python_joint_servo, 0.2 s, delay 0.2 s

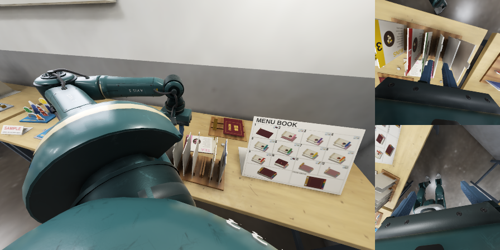R joints 139 44 -108 106 -52 97 -120, 375 -182 457, 0 0 -100, 0 -100 0, 110. L joints 84 113 -85 136 -89 87 -113, 234 419 232, 1 -1 -100, -69 73 -1, 24. Torso joints 485. Base. Head 59 40. Camera 73 73 602, 40 65 -64, 86 -52 0
right.servo_j([2.425, 0.760, -1.884, 1.855, -0.913, 1.698, -2.103])
right.gripper.move(0.110)
left.servo_j([1.459, 1.965, -1.487, 2.377, -1.549, 1.518, -1.970])
left.gripper.move(0.024)
torso.move(0.485)
base.move(0.000, 0.000, 0.000)
head.move(1.026, 0.700)

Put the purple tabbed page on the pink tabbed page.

left.servo_j([1.409, 1.950, -1.557, 2.365, -1.622, 1.433, -1.955])
left.gripper.move(0.018)
head.move(1.024, 0.700)
